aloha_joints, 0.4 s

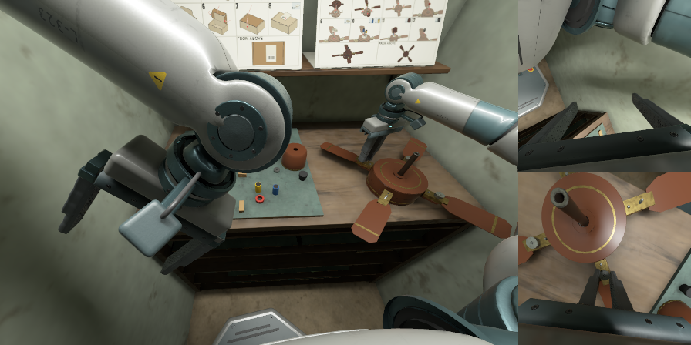R joints 77 68 -75 94 -95 94 -162, 575 -517 72, 0 0 -100, -13 99 0, 23. L joints 130 4 -96 136 -40 102 -79, 276 147 290, 2 71 -70, 30 67 68, 128. Torso joints 711. Base. Camera 133 -19 556, 67 -13 -73, -19 -98 0
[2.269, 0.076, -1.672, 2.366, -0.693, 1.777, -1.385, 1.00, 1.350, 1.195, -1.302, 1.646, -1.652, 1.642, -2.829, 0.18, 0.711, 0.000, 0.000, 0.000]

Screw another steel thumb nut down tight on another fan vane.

[2.269, 0.076, -1.672, 2.366, -0.693, 1.777, -1.385, 1.00, 1.332, 1.192, -1.276, 1.644, -1.657, 1.652, -2.121, 0.00, 0.711, 0.000, 0.000, 0.000]
